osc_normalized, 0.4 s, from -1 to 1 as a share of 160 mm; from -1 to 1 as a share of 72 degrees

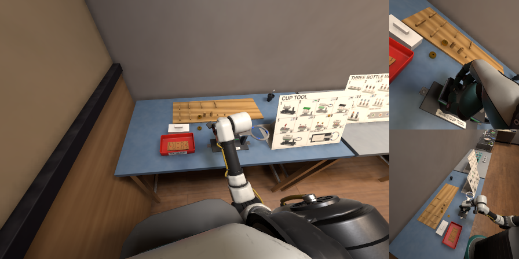R 451 -259 108, 1 5 -100, 98 -17 0, 9, tips 17 29 107, 18 62 108, 6 45 64, -10 42 57, -22 42 51. Base. Head -15 50. Camera 65 -23 663, 62 -17 -77, -26 -97 0

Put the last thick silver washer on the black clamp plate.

[-0.003, 0.000, -0.026, 0.000, 0.000, 0.000, 1.00, 0.000, 0.000, 0.000, 0.000, 0.000, 0.000, 0.000, 0.000, 0.000, 0.000, 0.000, 0.000, 0.000, 0.000, 0.000, 0.000, 0.000, 0.000, 0.000, 0.000]
